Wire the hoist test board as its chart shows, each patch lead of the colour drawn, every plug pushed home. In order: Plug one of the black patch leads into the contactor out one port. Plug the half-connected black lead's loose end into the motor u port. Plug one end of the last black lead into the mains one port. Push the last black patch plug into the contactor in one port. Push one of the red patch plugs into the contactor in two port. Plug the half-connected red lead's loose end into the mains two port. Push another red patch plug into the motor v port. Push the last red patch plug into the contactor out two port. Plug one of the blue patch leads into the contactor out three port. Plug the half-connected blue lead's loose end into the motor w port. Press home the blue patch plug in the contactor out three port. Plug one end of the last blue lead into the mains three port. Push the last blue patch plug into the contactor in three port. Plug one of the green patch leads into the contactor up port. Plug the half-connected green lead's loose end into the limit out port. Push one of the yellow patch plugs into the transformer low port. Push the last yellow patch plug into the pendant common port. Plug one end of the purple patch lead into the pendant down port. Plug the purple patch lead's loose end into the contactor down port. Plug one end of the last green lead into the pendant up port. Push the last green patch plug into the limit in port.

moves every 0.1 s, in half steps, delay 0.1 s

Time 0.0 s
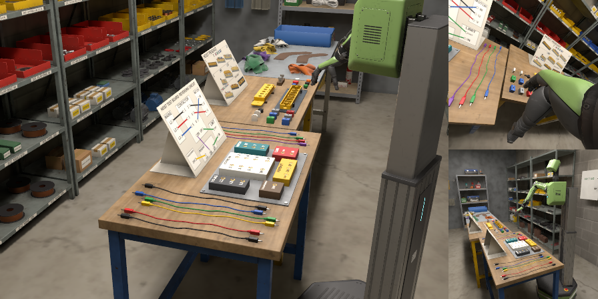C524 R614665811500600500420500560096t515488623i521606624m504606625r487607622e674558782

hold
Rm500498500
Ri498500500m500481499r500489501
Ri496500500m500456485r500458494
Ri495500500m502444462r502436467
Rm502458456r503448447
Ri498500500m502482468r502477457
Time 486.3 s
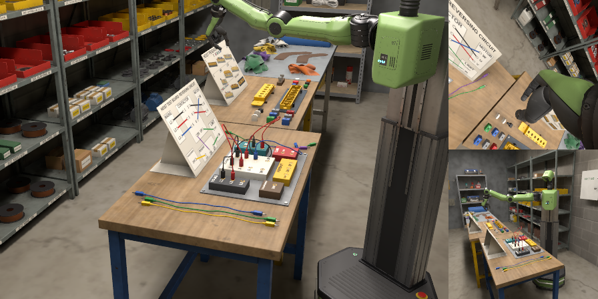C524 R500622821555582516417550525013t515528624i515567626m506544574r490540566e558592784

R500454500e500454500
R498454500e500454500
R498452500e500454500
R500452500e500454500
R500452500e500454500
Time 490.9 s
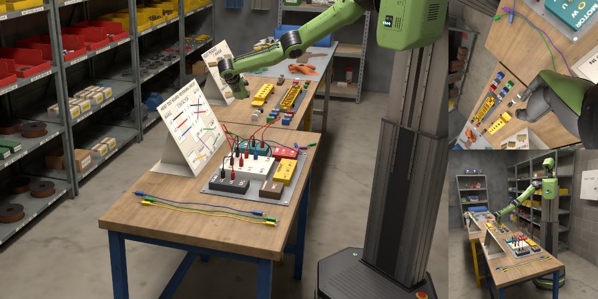C524 R530673811528515595525594477010t515529624i515565626m506544574r490540566e573615769

R560558500498474474500i500499500
R564558498496474474500
R566556500496476474500
R570554498493476476500
R574552496493476476500
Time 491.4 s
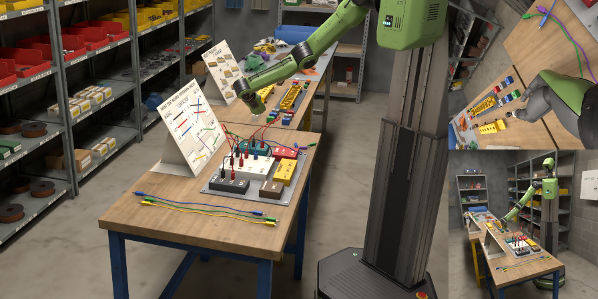C524 R546689812509514599552584483010t515529624i515564626m506544574r490540566e588626772

R579550493493476476500
R583544491491474477500
R589540487489474477500
R593534486489478477500t500501500i500499500
R591528483489480477500
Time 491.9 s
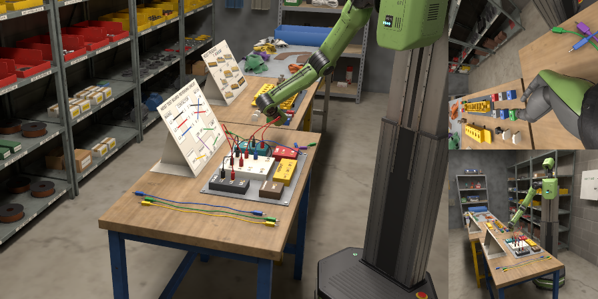C524 R567701809490522597571570491010t515529624i515564626m506544574r490540566e609634779

R589526479487482475500
R584524477488484473500
R576520474488488473500
R562520470488490471500
R550520465488492471500
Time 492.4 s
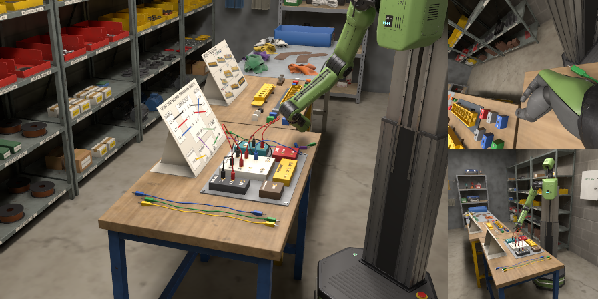C524 R589708803483537591586551496008t516530624i516563626m506544574r490540566e625636781

R530520460488496471500
R515522453490498469500
R497522446490500469500
R482520439488502469500
R466514428488502469500
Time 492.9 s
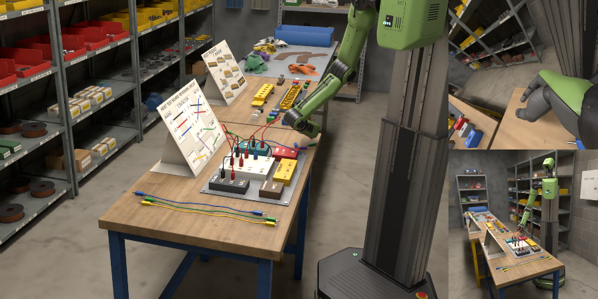C524 R594713791492550586597525495008t516530624i516563626m506544574r490540566e620640768

R457506423488504471500
R455496419488504471500
R457490419486504471500
R463482420486502473500
R467478424487502475500
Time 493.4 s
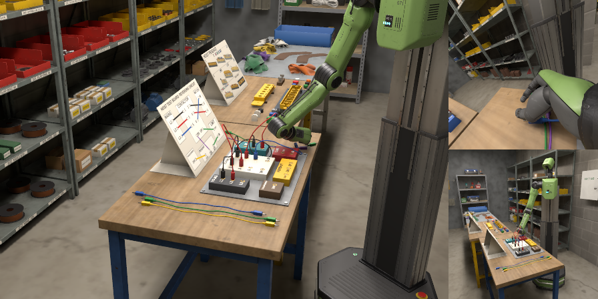C524 R584714771509559580600497491008t516530624i516563626m506544574r490540566e600638747

R476476432491502479500
R483478445493504484500
R494486466
R503494484502502498500
R510502499504502502500
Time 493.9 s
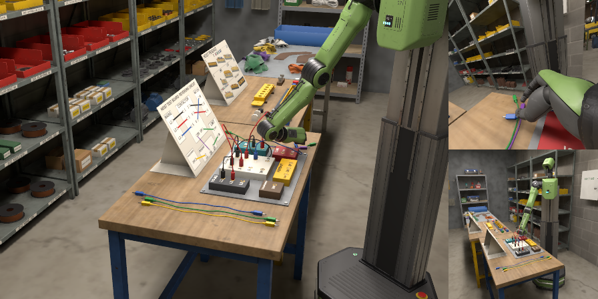C524 R580709757519562576598483489008t516530624i516563626m506544574r490540566e591633736

R508504504504502502500
R504504504502502502500
hold
hold
hold
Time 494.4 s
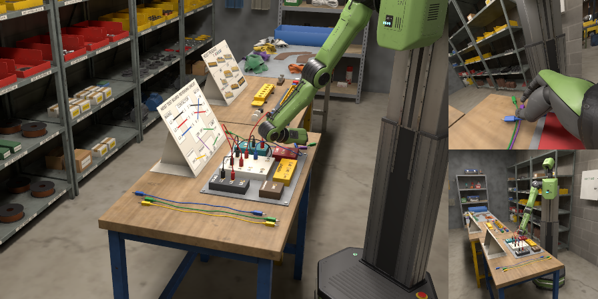C524 R581709757520561577598484488008t516530624i516563626m506544574r490540566e590633735

hold
R500502504500500502500
R498506506498498504500
R498508508498496506500
R500508508498496506500
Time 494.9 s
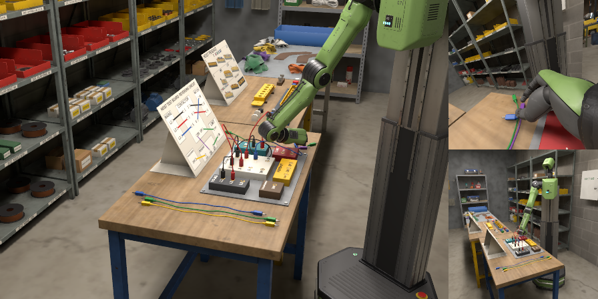C524 R580710758517562576598487489008t516530624i516563626m506544574r490540566e592634737

R501510510498496508500
R499510512498496508500
R499508512496496508500
R499508512496496506500
R501508514496496506500
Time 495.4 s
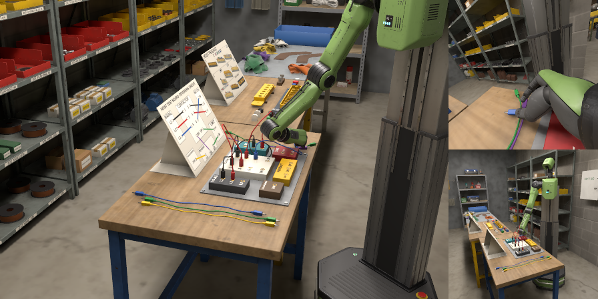C524 R580713761510565575599493493008t516530624i516563626m506544574r490540566e598637742

R503508516498496508500
R505506514498496508500
R505504514498496506500
R505504514498496504500
R503504512498496504500
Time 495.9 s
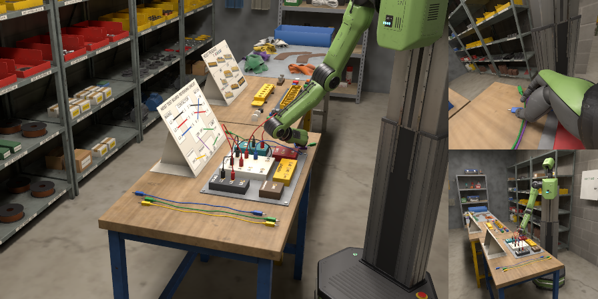C524 R581715765504567574600498497008t516530624i516563626m506544574r490540566e603639748

R503504510498496504500
R504504508498496502500
hold
R500502502498498500500
R500504502
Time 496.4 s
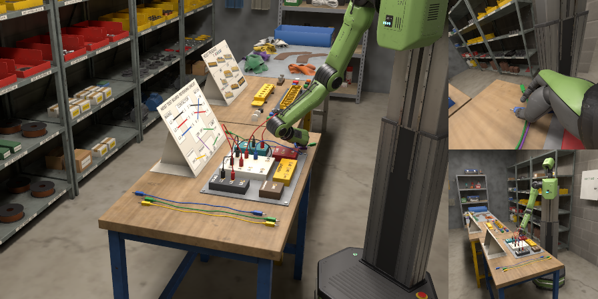C524 R581716767501569572600500499008t516530624i516563626m506544574r490540566e606640750

R500504502
R500506502498500502500
R500508502
R500510504
R500510502
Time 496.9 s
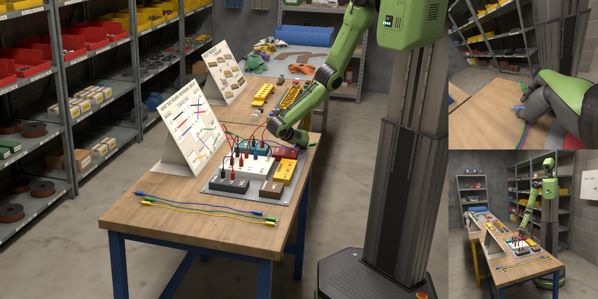C524 R581718768500570572600500500008t516530624i516563626m506544574r490540566e605640750

R500510502
R500508502
R500506502
hold
R500504500498500500500
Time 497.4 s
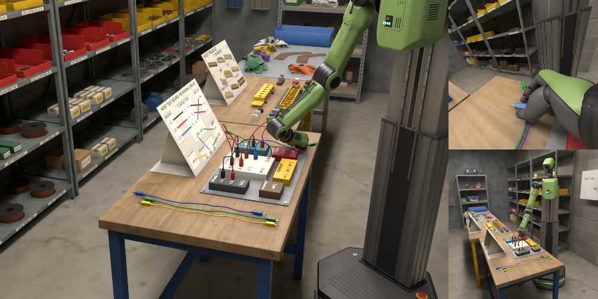C524 R581719768500570571600500499008t516530624i516563626m506544574r490540566e604639749

R500504500
Rt499505500i500494500
Rt499505500
R500502500500500500500t499505500i500493500
R500502500i501493500
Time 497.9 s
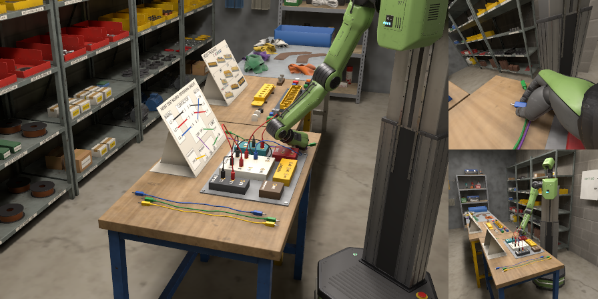C524 R581720768500570571600500500004t516533625i515560627m506544574r490540566e603639749

Rt500510497i502488496m500500499r500500499
Rt501520494i504479492m500500497r500500497
Rt502527490i505473488
Rm500500497r500500497
R502500500m500500497r500500497
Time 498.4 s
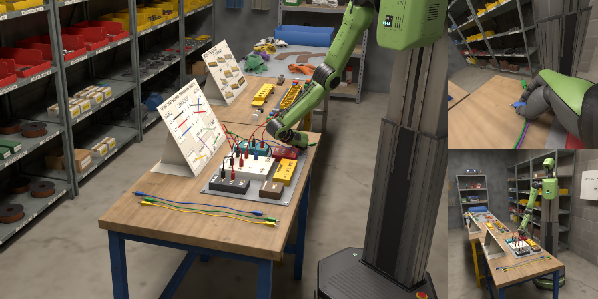C524 R581720768500570571600500500001t516535625i516557626m506544571r490540563e603639749

R502498500m500500497
R502492500m500500497r500500497
R500486498502500500500t501519493i504480492m500500497r500501497
R500484498t500513496i502486495m500500497
R500482498502500500500m500500497r500501497
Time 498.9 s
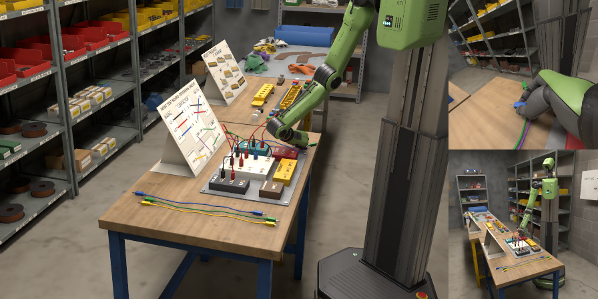C524 R581718768500570572600500500000t515535625i521557627m507544566r490541558e605640750

R500484498502500498500m500500497
R502488500504502498500m500501498r500501498
R502492500504502498500
R500492498504502498500
R498492496504504498500
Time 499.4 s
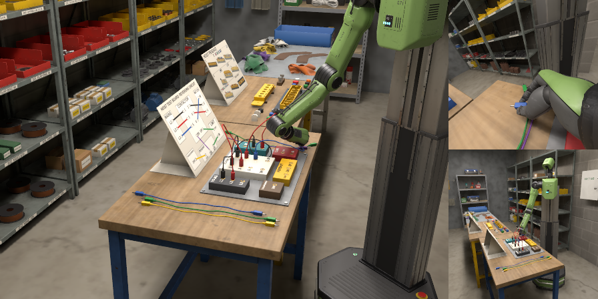C524 R581714768502568574600499499001t514535625i516558627m507545563r490543556e606640751

R496494496504504496500
R496494496504504496500
R494492494504504496500
R494490492504504494500
R495490490504506492500
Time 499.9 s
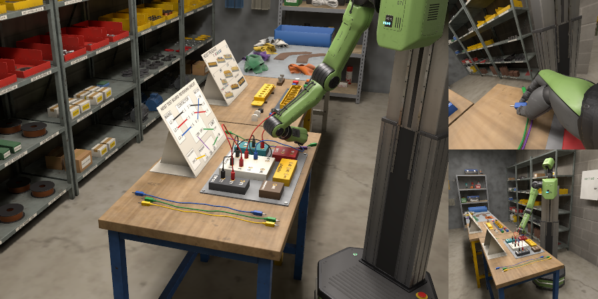C524 R580712766507565576600495495001t514535625i516558627m507545563r490543556e602639748

R495490490506506492500
R495488490506508492500
R497484490507508490500
R499482488507508488500
R501480488507508488500
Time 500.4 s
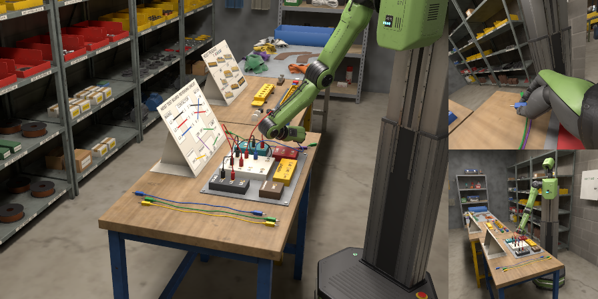C524 R580709764518559579598488487001t514535625i516558627m507545563r490543556e593635741

R501480490505506490500
R502484492504506492500
R504488494504504492500
R502490496
hold
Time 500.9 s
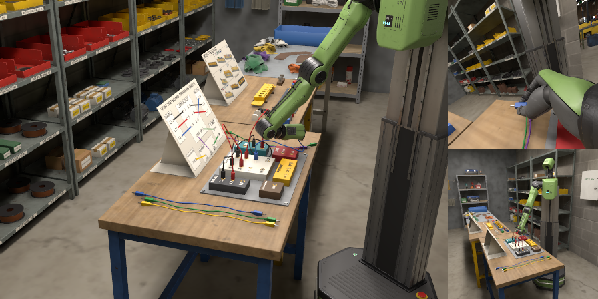C524 R581705762525555580597481483001t514535625i516558627m507545563r490543556e588631737

hold
hold
R493508512502500508500
R485516523501500516500
R480524537503500522500
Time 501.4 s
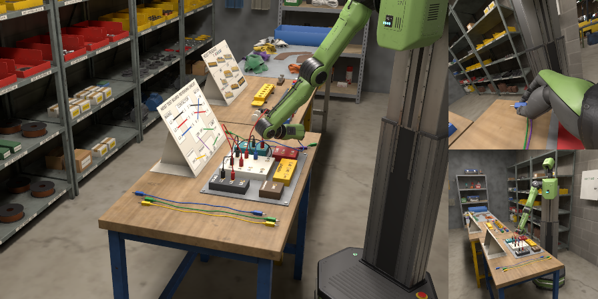C524 R579706764522555581598487483001t514535625i516558627m507545563r490543556e588632739

R473528544504500528500
R467528552504500532500
R463528554504500534500r500501500
R460528558504500536500t502514495i503484494
R459524556504500536500t502517494i503482493
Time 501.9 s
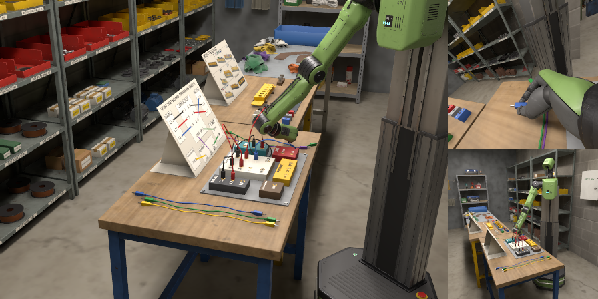C524 R570713778506556583597515482002t514535625i516557627m507545563r490543556e588632747

R454520557504500538500t503519493i504480492
R455518555504498538500t503521492i504478491
R453514555502498536500t504523491i504476489
R451512555502498536500t504525490i502473488
R447508553502498536500
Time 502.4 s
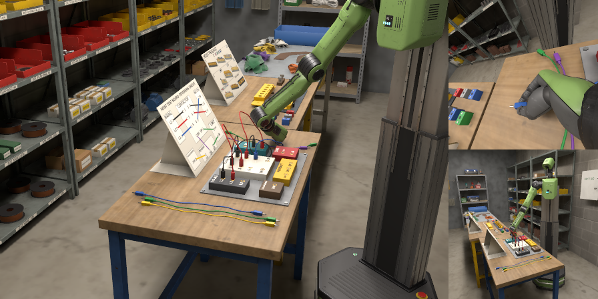C524 R557717793487552584587547484001t514535624i516557626m507545563r490543556e589631756

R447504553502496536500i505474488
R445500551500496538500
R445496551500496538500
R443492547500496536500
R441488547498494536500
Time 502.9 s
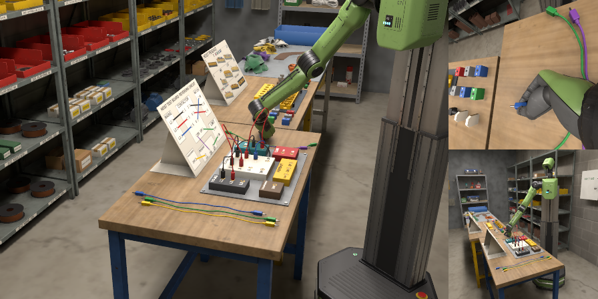C524 R542717806469544584567573486001t514535624i516557626m507545563r490543556e590630765

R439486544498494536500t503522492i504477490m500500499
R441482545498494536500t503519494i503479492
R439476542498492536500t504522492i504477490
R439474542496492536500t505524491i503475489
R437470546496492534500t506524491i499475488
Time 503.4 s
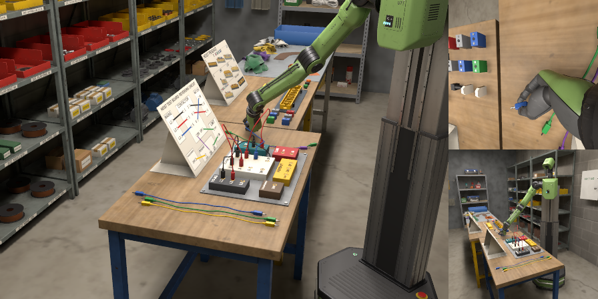C524 R525711815451533580540591487000t509536624i518556626m507545562r490544555e591627774

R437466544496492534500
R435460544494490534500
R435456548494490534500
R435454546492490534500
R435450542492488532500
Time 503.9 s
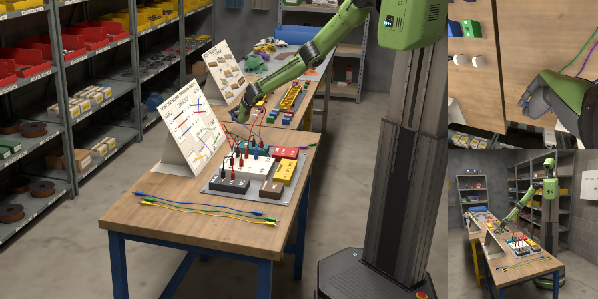C524 R509701820434521572513598484000t503539622i519548624m507545562r490544555e592624783

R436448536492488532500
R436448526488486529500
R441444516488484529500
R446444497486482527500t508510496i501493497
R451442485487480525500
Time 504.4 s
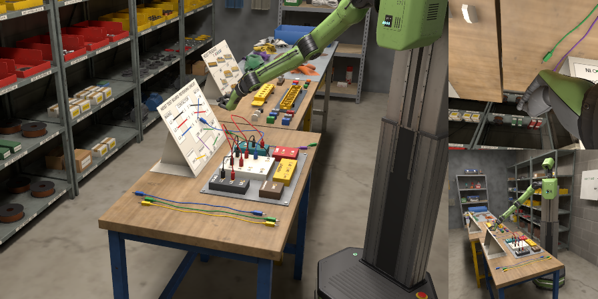C524 R493686825421508561489596474000t509549620i519539620m507545562r490544556e592617792

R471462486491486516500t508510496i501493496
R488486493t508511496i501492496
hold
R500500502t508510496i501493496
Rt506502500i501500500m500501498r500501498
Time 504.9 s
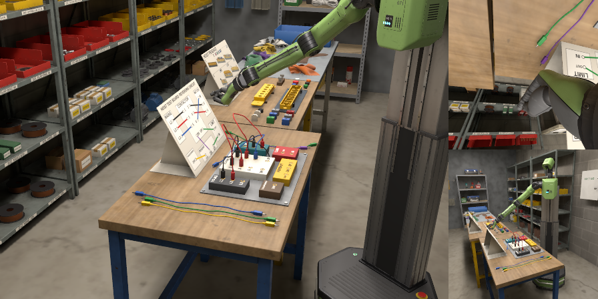C524 R489682823417504556484594469000t509550620i519539620m507545562r490544556e591616794

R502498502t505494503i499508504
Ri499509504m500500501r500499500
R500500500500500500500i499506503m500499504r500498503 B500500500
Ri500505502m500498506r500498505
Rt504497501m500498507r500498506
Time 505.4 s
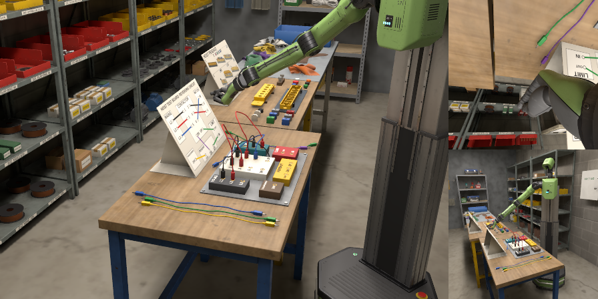C524 R489681823417504555484594469000t509546621i519543623m507545565r490542557e592615794

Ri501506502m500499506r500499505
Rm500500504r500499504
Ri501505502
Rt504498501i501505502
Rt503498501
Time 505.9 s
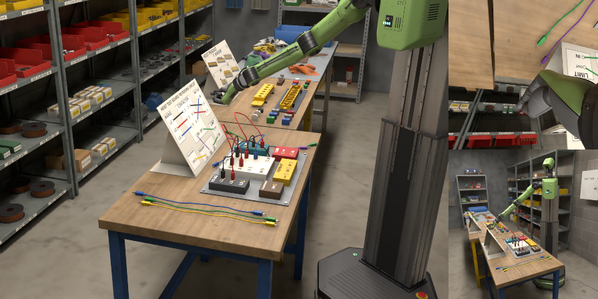C524 R489681823417504556484594469000t509546621i520543623m507544571r490541563e592615794

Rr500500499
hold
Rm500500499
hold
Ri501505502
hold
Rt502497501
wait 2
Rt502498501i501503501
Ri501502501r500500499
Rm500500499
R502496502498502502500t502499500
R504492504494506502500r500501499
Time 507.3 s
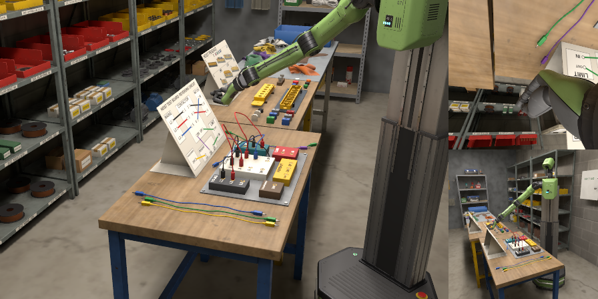C524 R489681823417504556484594469000t510545621i522547624m507544569r490541561e592615794

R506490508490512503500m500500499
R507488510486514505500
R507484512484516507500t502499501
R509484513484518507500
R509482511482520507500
